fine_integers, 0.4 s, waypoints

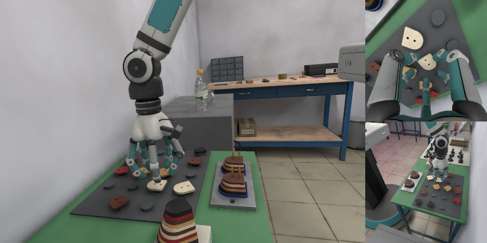R 605 38 55, -1 0 -100, 100 -1 -1, 56, tips 0 -36 147, 34 -11 147, 21 29 147, -21 29 146, -34 -11 147. Base. Camera 417 496 303, 23 -94 -26, -97 -21 -9
60461,3849,5513,-22280,-22062,125,5555,0,-3595,14678,3439,-1120,14657,2139,2919,14670,-2060,2853,14614,-3375,-1131,14659,0,0,0

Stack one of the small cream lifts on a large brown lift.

61481,3866,4713,-23061,-21310,31,5487,0,-3605,14677,3451,-1177,14652,2090,2861,14662,-1990,2772,14608,-3356,-1154,14652,-3,0,0
